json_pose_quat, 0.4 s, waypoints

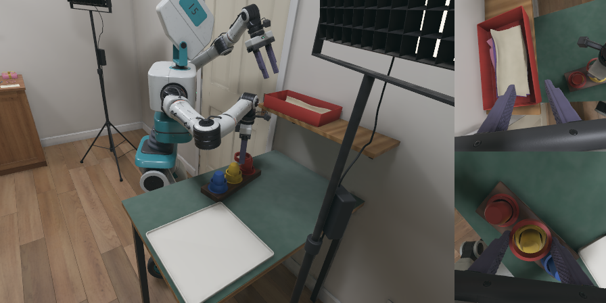R 354 -288 151, 0 0 -100, -22 -98 0, 74. L 477 -128 490, 44 -19 -88, -80 -54 -28, 55. Base. Camera 120 -1281 723, 14 87 -48, 99 -12 8
{"right": {"position": [0.354, -0.288, 0.151], "rotation": [0.001, 0.994, -0.111, -0.001], "gripper": 0.074}, "left": {"position": [0.477, -0.128, 0.490], "rotation": [0.026, -0.842, 0.481, -0.245], "gripper": 0.055}, "base": [0.000, 0.000, 0.000]}

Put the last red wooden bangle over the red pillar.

{"right": {"position": [0.395, -0.223, 0.146], "rotation": [0.001, 0.994, -0.107, 0.000], "gripper": 0.065}, "left": {"rotation": [0.025, -0.842, 0.481, -0.245]}}
